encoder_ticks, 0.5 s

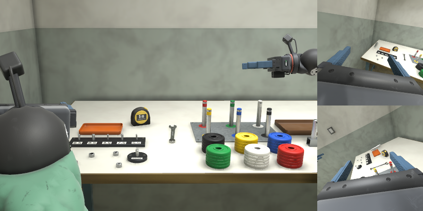R joints 58 66 -59 126 42 -16 -131, 748 -186 250, 70 72 -7, 70 -69 -18, 110. L joints -14 50 40 128 -105 42 -12, 624 576 267, 96 -27 -7, -28 -96 -10, 110. Torso joints 564. Camera 80 727 421, 75 -60 -27, -62 -78 0
2710,2801,1380,3484,2521,1866,559,110,1890,2616,2506,3505,850,2529,1912,110,564

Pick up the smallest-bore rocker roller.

2710,2801,1380,3484,2520,1865,559,110,1901,2634,2475,3513,799,2551,1970,56,564
